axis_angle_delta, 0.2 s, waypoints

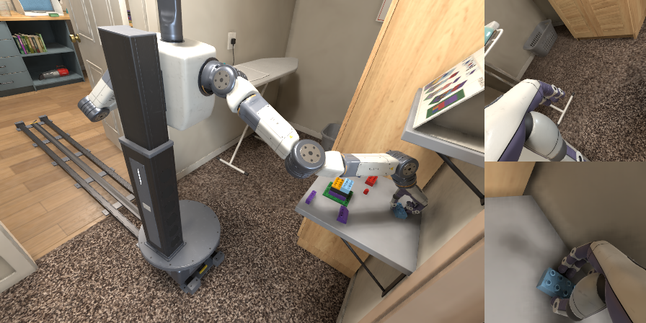R 268 -882 22, 0 0 -100, 37 -93 0, 37, tips 15 21 125, 24 73 125, 6 73 125, -10 40 66, -21 39 60. L 320 300 -10, 0 0 -100, -77 64 0, 96, tips 15 12 123, 21 -106 124, 4 -106 125, -13 -107 122, -28 -104 102. Camera -552 -631 610, 71 37 -60, 53 -85 10

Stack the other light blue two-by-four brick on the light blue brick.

right position: 0.0 0.1 -0.2; gripper: 2.9; thumb: 0.0 0.5 0.0; index: 0.0 -0.5 0.0; middle: 0.0 -0.5 0.0; little: 0.0 0.1 0.0
left position: 0.0 0.0 0.0
